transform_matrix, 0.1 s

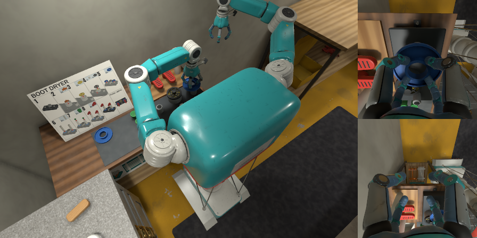R 494 -363 249, 0 0 -100, -69 72 0, 60, tips 0 -37 123, 37 0 123, 0 37 123, -37 0 123. L 380 -88 146, 0 1 -100, -71 -70 0, 42, tips 0 28 123, 27 0 123, 0 -28 123, -28 0 123. Base. Camera -196 328 914, 47 -25 -85, -55 -83 -6
right matrix: -0.721 -0.693 -0.001 0.494 -0.693 0.721 0.005 -0.363 -0.002 0.004 -1.000 0.249; gripper: 0.060; thumb: 0.000 -0.037 0.123; index: 0.037 0.000 0.123; middle: 0.000 0.037 0.123; ring: -0.037 0.000 0.123
left matrix: 0.704 -0.710 -0.004 0.380 -0.710 -0.704 0.005 -0.088 -0.007 0.000 -1.000 0.146; gripper: 0.042; thumb: 0.000 0.028 0.123; index: 0.027 0.000 0.123; middle: 0.000 -0.028 0.123; ring: -0.028 0.000 0.123
base: 0.000 0.000 0.000

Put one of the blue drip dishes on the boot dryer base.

right thumb: 0.000 -0.037 0.124; index: 0.037 0.000 0.124; middle: 0.000 0.037 0.124; ring: -0.037 0.000 0.124
left matrix: 0.707 -0.707 0.000 0.381 -0.707 -0.707 0.004 -0.101 -0.002 -0.003 -1.000 0.127; gripper: 0.027; thumb: 0.000 0.012 0.117; index: 0.004 0.000 0.113; middle: 0.000 -0.005 0.113; ring: -0.006 0.000 0.113
